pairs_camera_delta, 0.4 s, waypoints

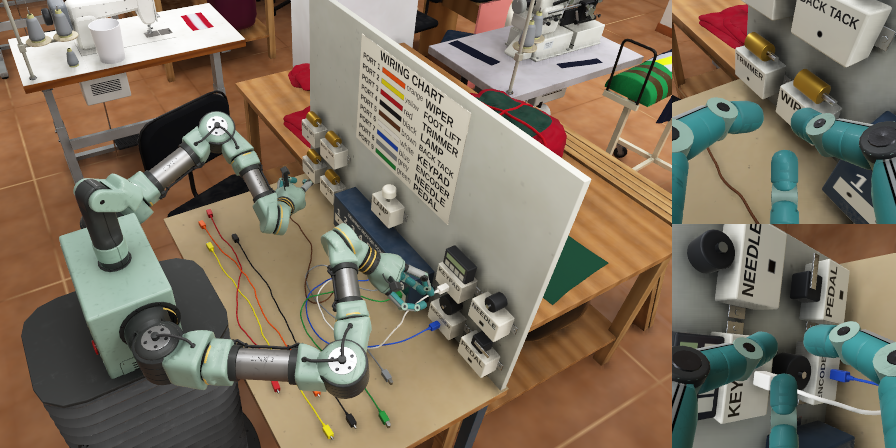R 204 163 1314, 82 49 30, -56 56 61, 23, tips 0 -13 147, 20 11 146, -20 11 146. L -105 -117 1699, 24 -44 86, 80 -41 -43, 24, tips 0 14 146, 20 -12 146, -20 -11 146. Base. Camera 1287, 2 -74 -68

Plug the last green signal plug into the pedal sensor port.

R: position x=-85 y=+134 z=-28 rotation rx=+1.3 ry=+18.6 rz=+22.6 grip=+1 thumb thumb_x=+0 thumb_y=+0 thumb_z=+0 index index_x=+0 index_y=+0 index_z=+0 middle middle_x=+0 middle_y=+0 middle_z=+0 | L: position x=+0 y=+0 z=+0 rotation rx=-0.1 ry=+0.0 rz=+0.0 grip=+1 thumb thumb_x=+0 thumb_y=+0 thumb_z=+0 index index_x=+0 index_y=+0 index_z=-1 middle middle_x=+1 middle_y=+0 middle_z=-1 | base forward=+0 left=+0 turn_left=+0.0
